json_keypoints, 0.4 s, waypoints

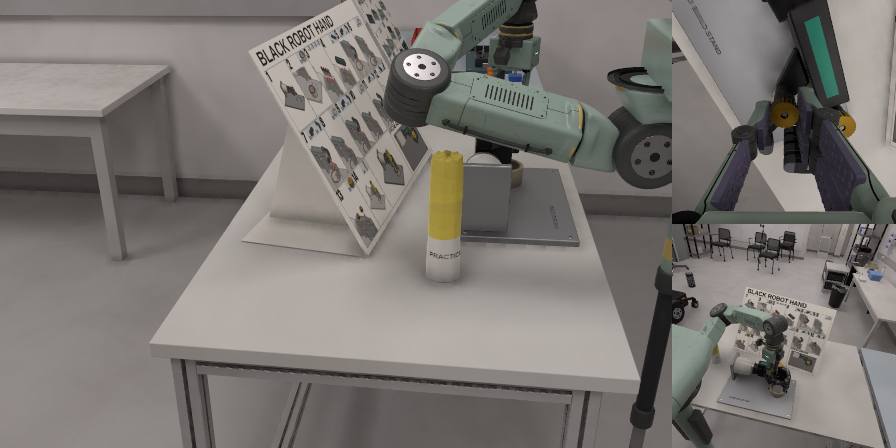R 411 -296 176, 0 0 -100, 93 -38 0, 24. Base. Camera 512 1155 609, 15 -89 -43, -99 -16 -2
{"arm": {"points": [411.1, -295.7, 295.5, 390.8, -287.5, 175.5, 431.3, -304.0, 175.5]}, "base": [0.0, 0.0, 0.000]}

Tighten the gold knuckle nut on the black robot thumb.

{"arm": {"points": [412.1, -296.0, 295.6, 384.8, -285.3, 175.5, 439.4, -306.9, 175.6]}, "base": [-0.1, -0.1, 0.000]}
